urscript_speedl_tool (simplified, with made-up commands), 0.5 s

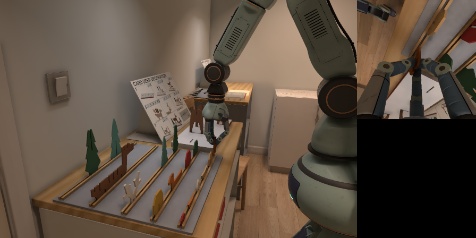R 133 346 878, 0 100 0, -95 0 32, 0, tips 0 -10 146, 4 4 146, -6 4 145. Base. Camera 422, 0 29 96, 100 0 0

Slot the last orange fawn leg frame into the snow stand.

speedl(in_tool([-0.135, 0.012, -0.090, -0.01, 0.00, -0.42]), a=5)
rq_move(180)
set_thumb([0.000, -0.002, 0.000])
set_index([0.000, 0.000, 0.000])
set_middle([0.000, 0.000, 0.000])
set_base([0.000, 0.000, 0.000])
